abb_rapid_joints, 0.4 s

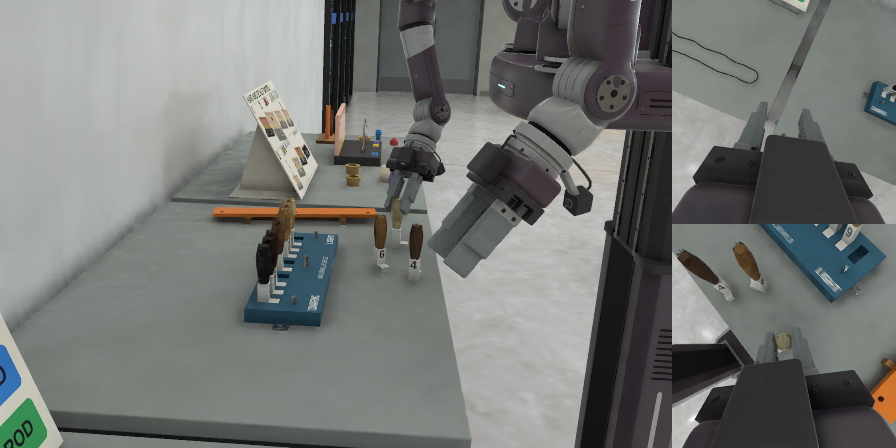R joints 38 51 53 94 -74 -38 -30, 297 -207 91, 29 52 -80, 87 -50 -1, 24. L joints 78 33 33 117 -60 -40 -4, 251 482 231, 60 15 -78, 26 -97 1, 46. Torso joints 890. Base. Camera 327 1191 474, 7 -95 -29, -100 -8 3
T_ROB_R: MoveAbsJ [38.1,51.4,53.2,93.6,-74.2,-37.7,-29.8], vmax, fine, tool0;
T_ROB_R: g_MoveTo 24.0;
T_ROB_L: MoveAbsJ [77.7,32.9,33.3,117.1,-59.7,-40.0,-4.0], vmax, fine, tool0;
T_ROB_L: g_MoveTo 46.4;
Set_torso [889.7];
Set_base [0.0,0.0,0.0];

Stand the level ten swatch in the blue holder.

T_ROB_R: MoveAbsJ [36.8,49.2,52.4,95.8,-74.6,-37.6,-28.4], vmax, fine, tool0;
T_ROB_R: g_MoveTo 12.2;
T_ROB_L: MoveAbsJ [77.7,33.0,33.3,117.1,-59.7,-40.0,-4.0], vmax, fine, tool0;
Set_base [0.0,-0.1,0.0];
